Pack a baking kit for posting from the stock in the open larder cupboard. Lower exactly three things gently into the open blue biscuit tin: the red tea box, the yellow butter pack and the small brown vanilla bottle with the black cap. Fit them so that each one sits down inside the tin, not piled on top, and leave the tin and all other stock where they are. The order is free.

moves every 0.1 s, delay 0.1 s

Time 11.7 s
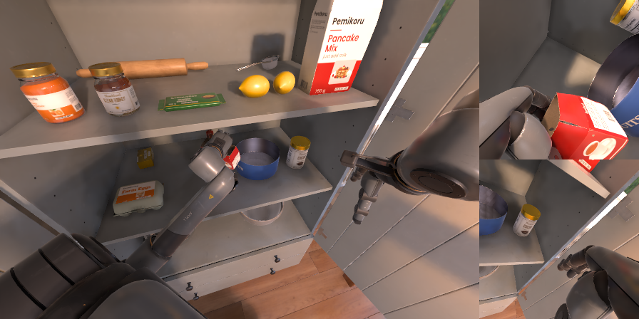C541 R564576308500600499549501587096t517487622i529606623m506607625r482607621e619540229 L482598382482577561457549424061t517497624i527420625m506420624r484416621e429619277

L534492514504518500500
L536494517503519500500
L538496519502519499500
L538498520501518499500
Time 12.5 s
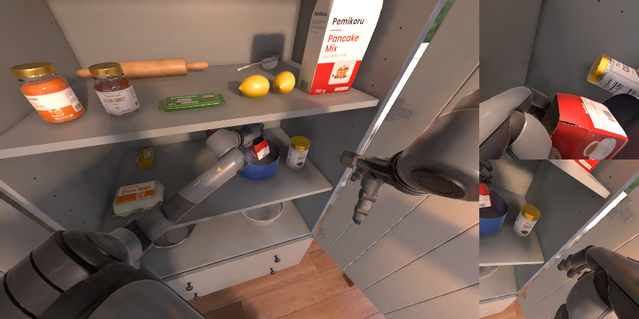C541 R564576308500600499549501587096t517487622i529606623m506607625r482607621e619540228 L513596396514575565427552455061t517497624i527420625m506420624r484416621e428609298

L509501505
L503500501
L500499500500501500500
hold
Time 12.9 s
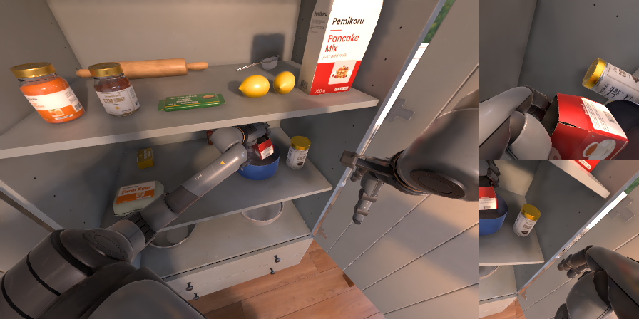C541 R564576308500600499549501587096t517487622i529606623m506607625r482607621e619540228 L516596398516576563425551458061t516497624i527420625m506420625r484416621e429607303

hold
L502506499498499502500
L503513499496498504500
L506516501495498506500t501483500
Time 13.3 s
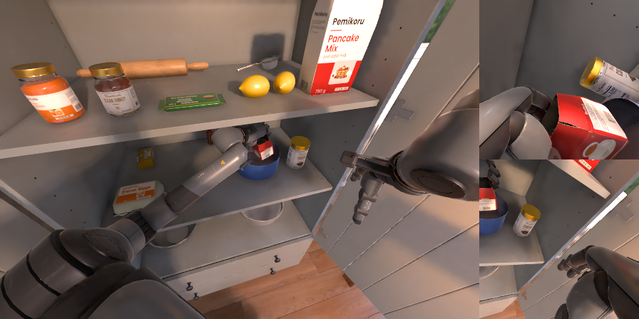C541 R564576308500600499549501587096t517487622i529606623m506607625r482607621e619540229 L517598398514578561424548456061t516497624i527420625m506420625r484416621e429606303

L508517504495498508500
L508518505495498508500
L508519504496499508500
L508517503496499507500
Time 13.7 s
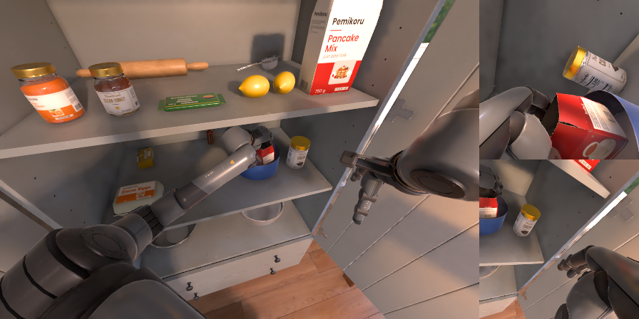C541 R564576308500600499549501587096t517487622i529606623m506607625r482607621e619540228 L519607400503583555421536451061t516497624i527420625m506420625r484416621e434605307

L507515503496499506500
L506515503497500505500
L506513503498500504500
L506511503498500504500
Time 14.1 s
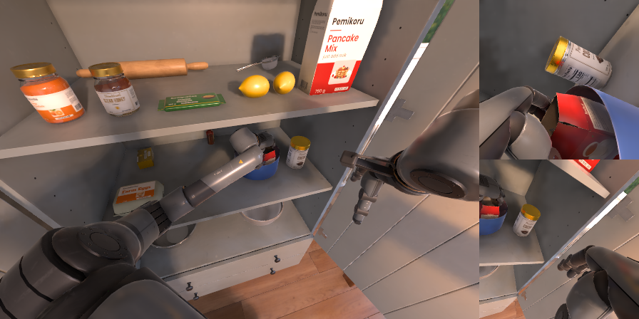C541 R564576308500600499549501587096t517487622i529606623m506607625r482607621e619540229 L522614401495586551418526448061t516497624i527420625m506420625r484416621e438604310

L506509503499499503500
L505508502
L503507501500500500500
L501506501
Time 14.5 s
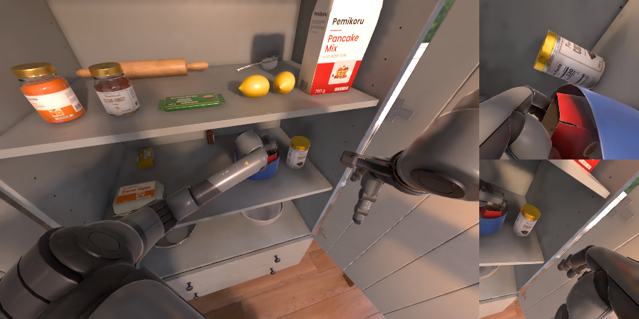C541 R564576308500600499549501587096t517487622i529606623m506607625r482607621e619540229 L524618403492587549418522447061t516497624i527420625m506420625r484416621e442604311

L501505500
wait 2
Lt501488500i500507499m500503499
L500501500t500496500i500502500m500501500r500501500
Lt500501500i500499500m500499500r500499500
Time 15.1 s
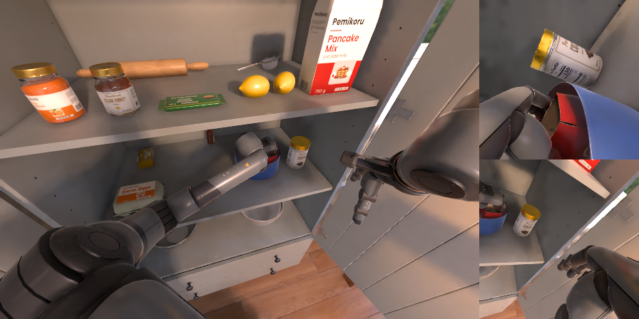C540 R564576308500600499549501587096t517487622i529606623m506607625r482607621e619540229 L525620403492587549418523447062t516499623i527420625m506419625r484416621e442604310

Lt500501500i500498500r500498500
Lt500501500i500498500m500498500r500497500
Lt500502500i500498500m500497500r500497500
Lt500504500i500496500m500495500r500496500
L500500500
Lt501500500i501493500m500494500r500497500
Lt501497500m500495500
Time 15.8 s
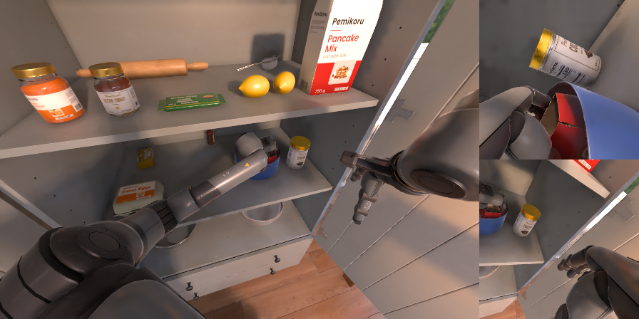C541 R564576308500600499549501587096t517487622i529606623m506607625r482607621e619540229 L525620403492587549418523447073t516504623i527415625m506414625r484411621e442604310

L500499500t501496500
L500493500t500496500i500498500
L499485500t500497500
L498478500502500500500t500497500
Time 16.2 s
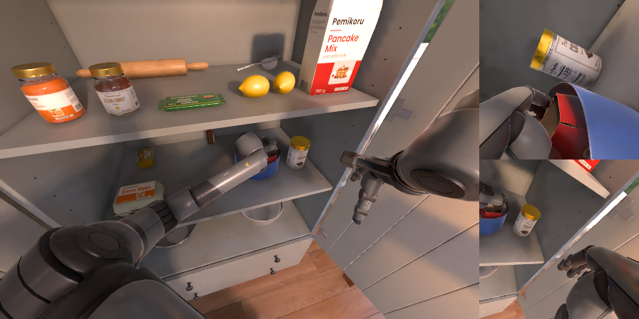C541 R564576308500600499549501587096t517487622i529606623m506607625r482607621e619540229 L525619403492587549418522447074t517500623i528410625m506409625r483409621e442604311

L498475500504500501500t500497501
L498477499506500501500
L500481498508500500500
L502483498511500500500t500500499
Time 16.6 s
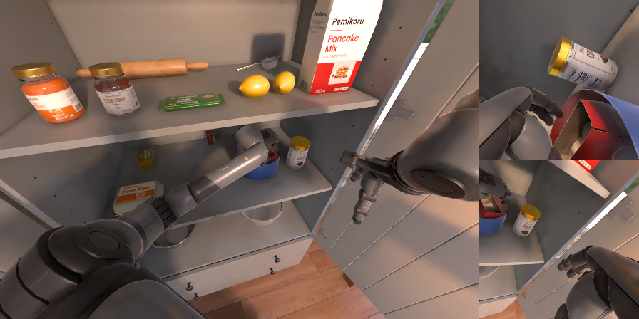C540 R564576308500600499549501587096t517487622i529606623m506607625r482607621e619540229 L524609403492584554418525449071t517497624i528409625m506409625r483409621e441602312

L503484499511500500500t500501500
L503490499507501500500
hold
hold
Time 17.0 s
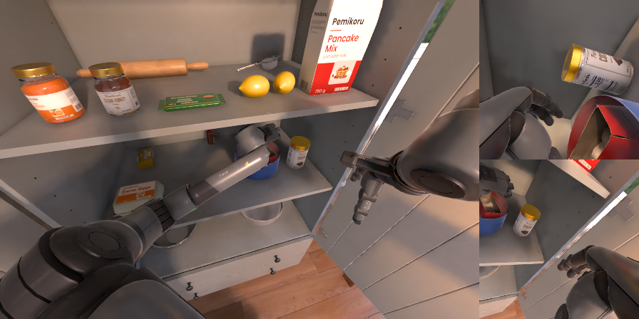C540 R564576308500600499549501587096t517487622i529606623m506607625r482607621e619540229 L525603403492576565418532453072t517498624i528409625m506409625r483409621e440603311

hold
hold
L490497501501497499500t500504500i500496500m500495500r500495500
L480495501502495497500t500509500i501490500m500490500r499490500
L472494501503493496500t500514498i501487499m500485500r499489500
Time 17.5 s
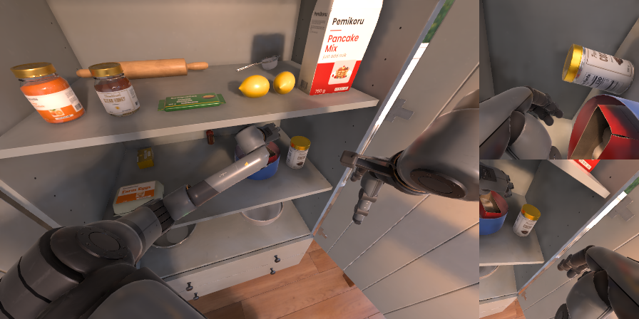C541 R564576308500600499549501587096t517487622i529606623m506607625r482607621e619540229 L523602403491575566418532452074t517499624i528408625m506408625r483408621e440604310

L465493502503492495500t501516495i502485496m500483497r499486497
L459494502501490494500t501515493i502486493m500485494r499485495
L454496502500488493500m500490495r499488495
L450499503498487493500t500505497r499493497
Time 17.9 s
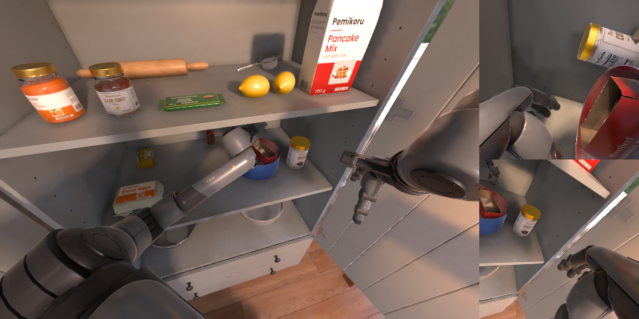C541 R564576308500600499549501587096t517487622i529606623m506607625r482607621e619540229 L508599403489574567428540444096t517518620i529390621m506389622r482391619e433607304

L449502503497487492500i500498499e481504483
L449504503496486492500
L448505502494486492500
L448506502493486492500
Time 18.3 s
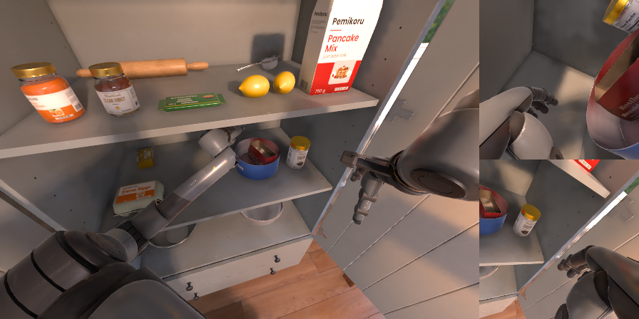C541 R564576308500600499549501587096t517487622i529606623m506607625r482607621e619540229 L486600404486578561445545430096t517522617i530385618m506384619r481384616e425609297

L449507502493487491500
L449508502493487491500
L449509501493487491500
L449509501493487492500
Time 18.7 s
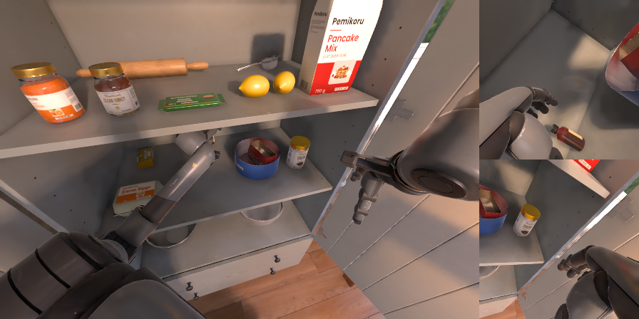C540 R564576308500600499549501587096t517487622i529606623m506607625r482607621e619540229 L463603405486586550467543416096t517522617i530385618m506384619r481384616e420610290

L448509501493487492500
L448509500493487491500
L448510500492487491500
L449509500492487491500
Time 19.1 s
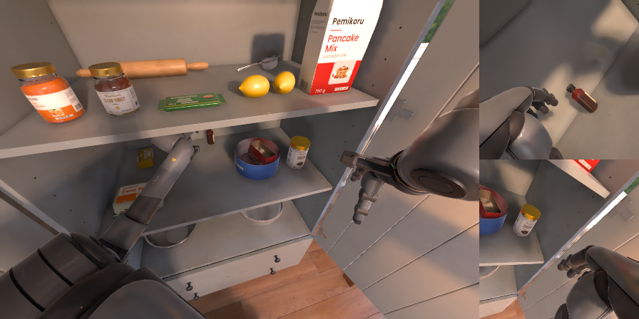C541 R564576308500600499549501587096t517487622i529606623m506607625r482607621e619540229 L441608405491592538490537408096t517522617i530385618m506384619r481384616e417610286

L448509500493487491500
L448509500493487491500
L448509501492488491500
L450509501493488491500e491491506
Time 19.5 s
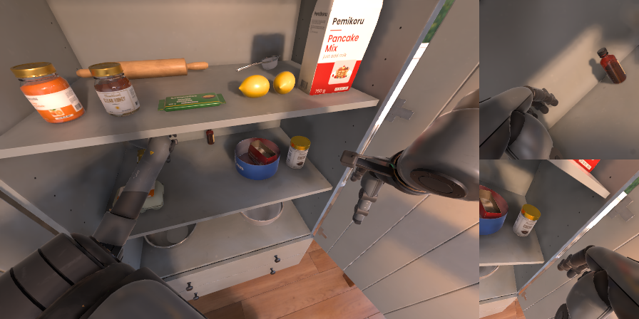C541 R564576308500600499549501587096t517487622i529606623m506607625r482607621e619540229 L418612404499597526513526404096t517522617i530385618m506384619r481384616e414609286

L453510501494488492500
L459510501495489493500
L466509502496491494500
L474509502497493495500
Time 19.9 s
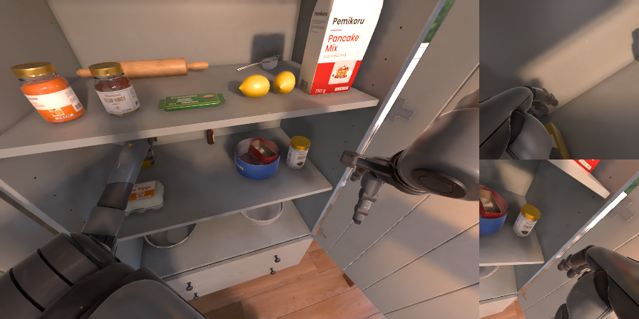C541 R564576308500600499549501587096t517487622i529606623m506607625r482607621e619540229 L398617404509598517532513406096t517522617i530385618m506384619r481384616e411605289

L480507501497495497500
L489503500499497499500
L496500500
hold
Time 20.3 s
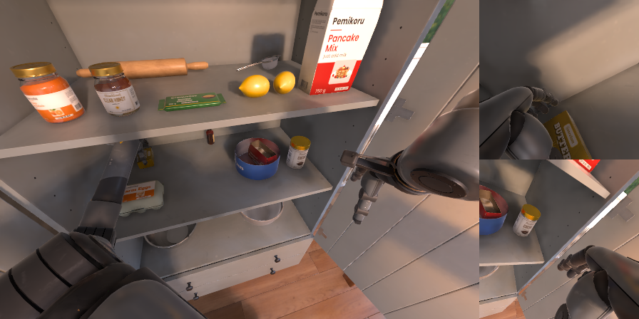C541 R564576308500600499549501587096t517487622i529606623m506607625r482607621e619540228 L390620405513598513539507408096t517522617i530385618m506384619r481384616e411603292

hold
L506497504497499501500
L511495508494498501500
L511496510493499502500
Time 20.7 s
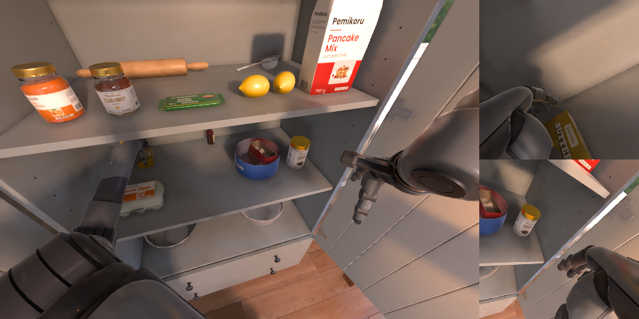C540 R564576308500600499549500587096t517487622i529606623m506607625r482607621e619540229 L391619405513598512540506409096t517522617i530385618m506384619r481384616e411602293

L508498509492500503500
L503500507492500503500
L500502505494501504500
L497506502497501505500
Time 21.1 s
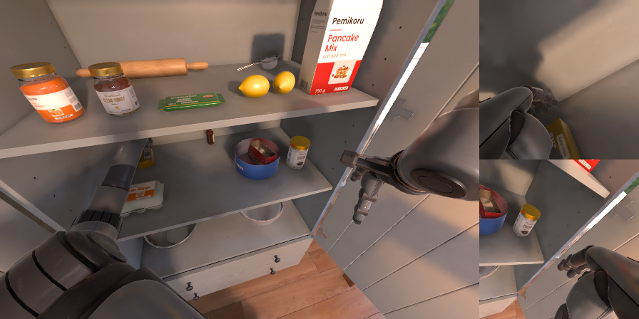C541 R564576308500600499549501587096t517487622i529606623m506607625r482607621e619540229 L394619409509600501541497409096t517522617i530385618m506384619r481384616e412597301

L496510499500501506500
L496514496503501505500
L495515494505501504500
L496513495506501503500
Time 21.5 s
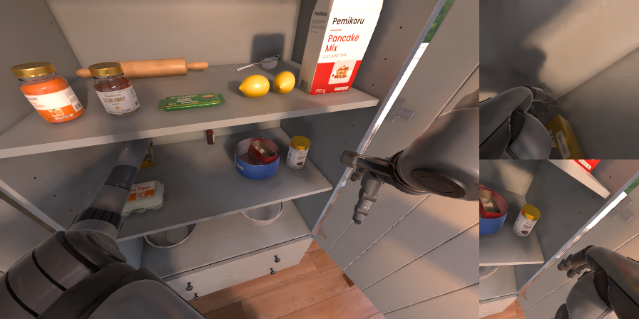C541 R564576308500600499549501587096t517487622i529606623m506607625r482607621e619540228 L392623409501600500540499408096t517522617i530385618m506384619r481384616e412598300

L497510496505501503500
L499506498
hold
L500500500
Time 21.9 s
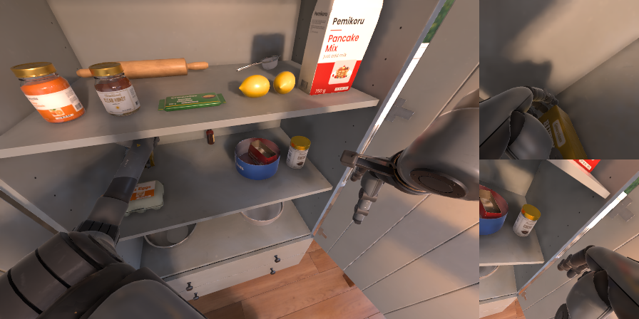C540 R564576308500600499549501587096t517487622i529606623m506607625r482607621e619540229 L390627407497600506539507408096t517522617i530385618m506384619r481384616e411602294

hold
Lt500498501i500502502m500503502r500502502
Lt500495502i500504503m500505503r500504503
Li499506503m500505503r501505503
Lt500497502i499508504m500505503r501506503
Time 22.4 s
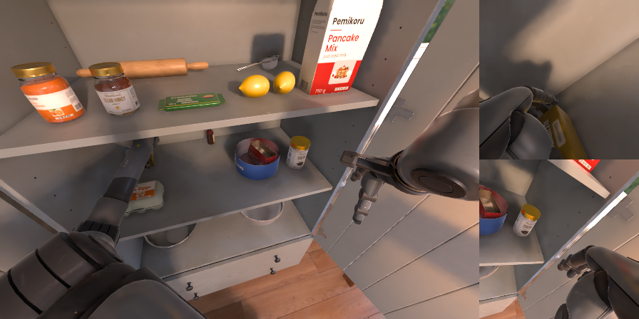C540 R564576308500600499549501587096t517487622i529606623m506607625r482607621e619540229 L390627407497600506539507408096t517521618i530386620m506386621r481386617e411602294

Lt500497502m500505503r501506503
Lt500497502i500502501m500505502r501505502
Lt500498501i500499499m500506500r500505501
Lt500501499m500505500r500505500
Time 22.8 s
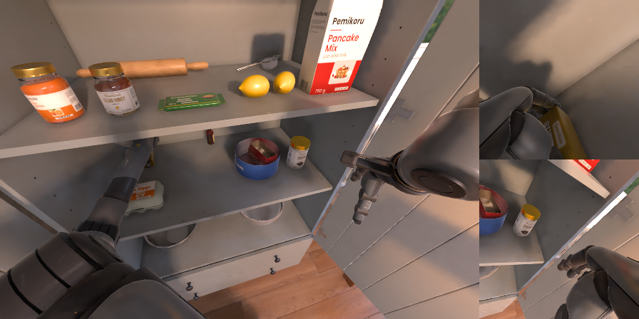C541 R564576308500600499549501587096t517487622i529606623m506607625r482607621e619540229 L390627407497600506539507408096t517517620i529391622m506393625r482393621e411602294

Lm500505500r500504500
Lm500506500r500504500
Lr500499500
Lt500495502i500502501m500501501r500501500
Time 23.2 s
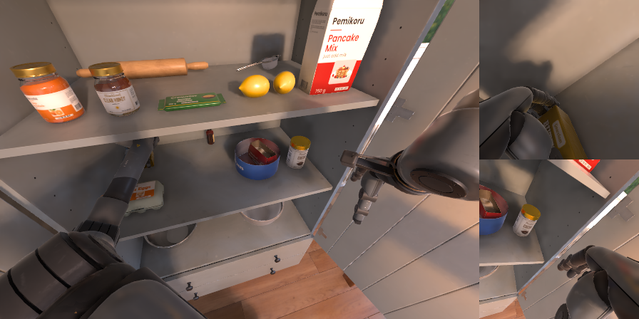C541 R564576308500600499549501587096t517487622i529606623m506607625r482607621e619540228 L390627407497600506539507408096t517518619i529390621m506399624r482398621e411602294

Lt500489504i500506502m500501501r500501500
Lt500484505i500508503m500503501
Lt499487503i500507502m500506500r500503501
Lt499488503i500507502m500508500r500504501
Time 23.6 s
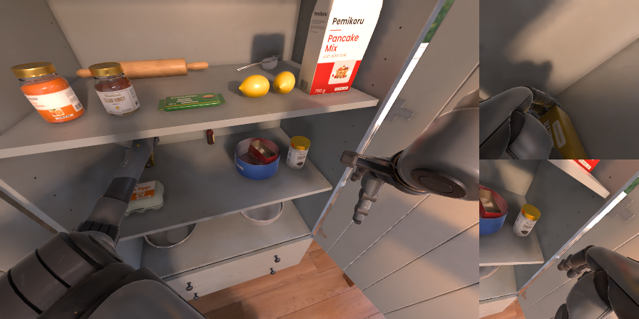C540 R564576308500600499549501587096t517487622i529606623m506607625r482607621e619540229 L390627407497600506539507408096t517514621i529393622m506398625r482398621e411602294

L500500500t499490502
L500495500m500509500
L500490500
L500487500
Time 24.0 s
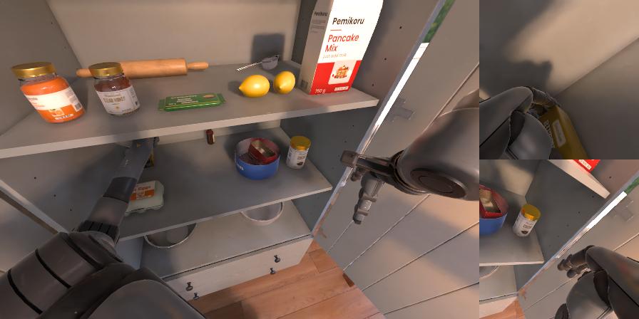C541 R564576308500600499549501587096t517487622i529606623m506607625r482607621e619540228 L390627407497600506539506408096t518511621i529393622m506398625r482398621e411602294

L501488500
L500491500
L500495500
hold
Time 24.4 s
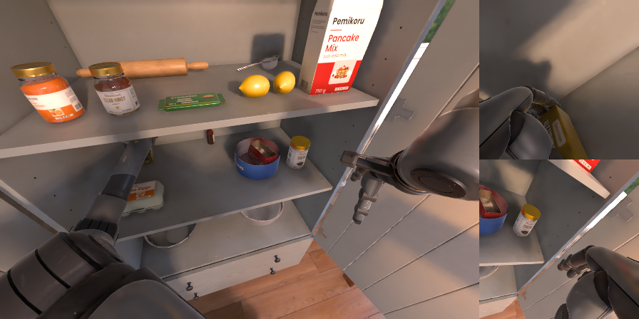C541 R564576308500600499549501587096t517487622i529606623m506607625r482607621e619540229 L390622407497600506539507408096t518511621i529393622m506398625r482398621e411601295

hold
L509496495501500500500t498492502i500508503
L519492491502500500500
L528489488503500500500
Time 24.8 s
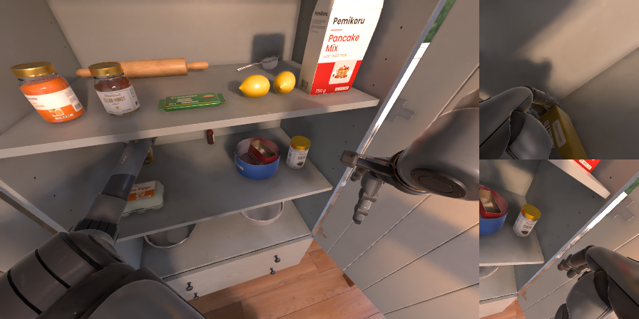C541 R564576308500600499549501587096t517487622i529606623m506607625r482607621e620540228 L392622407497600507538507408096t517512621i529394623m506398624r482398621e411601294

L534487486504500500500
L540488484504499501500
L546489482505499501500e507513484
L549490480506499501500
